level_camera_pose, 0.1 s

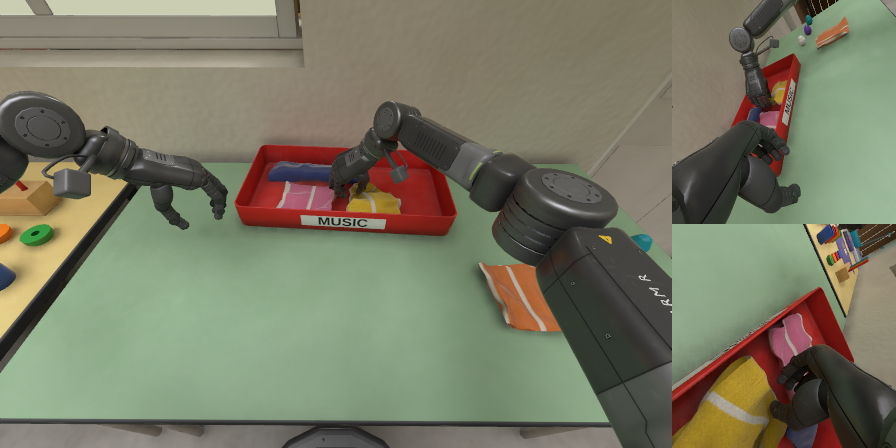R 39 460 535, 11 94 31, -98 15 -11, 23, tips 15 28 124, 21 66 125, 4 66 125, -13 66 122, -28 68 110. L -241 350 338, 0 100 0, -87 0 -50, 42, tips 14 -19 124, 21 -75 125, 4 -75 126, -12 -76 122, -28 -78 109. Base. Head 0 40. Camera 512, 0 74 68, 100 0 0
R510615384511594531402515489023t500500500i500500500m500500500r500500500l500500500 L440588335500600500413500450042t500500500i500500500m500500500r500500500l500500500 B500500500 E500500

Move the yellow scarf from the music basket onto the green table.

R510611384510595529401513493027t500496500i500504500m500504500r500504500l500503500
